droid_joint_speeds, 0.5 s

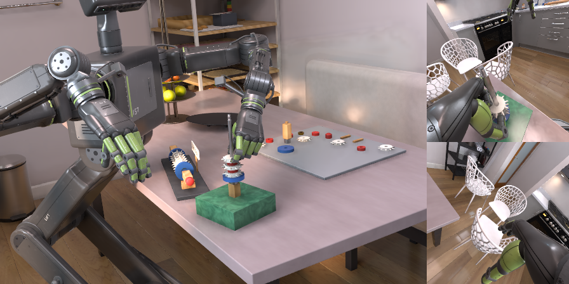R joints 95 111 -66 130 -96 84 -141, 299 -463 267, 0 0 -100, 94 -35 -1, 96, tips 15 -12 123, 21 106 124, 4 106 125, -13 107 122, -28 104 102. L joints 95 24 -101 101 112 -39 10, 379 -83 149, -39 -18 -90, -43 90 1, 30, tips 16 -16 107, 16 -79 108, 7 -43 74, -10 -40 66, -21 -39 59. Torso joints 338. Base. Camera 816 -1284 604, -35 89 -30, 93 35 -8

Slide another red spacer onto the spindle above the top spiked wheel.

[0.00, -0.01, 0.01, 0.00, 0.01, 0.01, 0.00, 0.00, 0.000, 0.000, 0.000, 0.000, 0.000, 0.000, 0.000, 0.000, 0.000, 0.000, 0.000, 0.000, 0.000, 0.000, 0.000, 0.01, 0.05, 0.12, -0.16, 0.17, -0.20, -0.20, 0.68, 0.000, 0.000, 0.000, 0.000, 0.000, 0.000, 0.000, 0.000, 0.000, 0.000, 0.000, 0.000, 0.000, 0.000, 0.000, -0.003, 0.000, 0.000, 0.000]
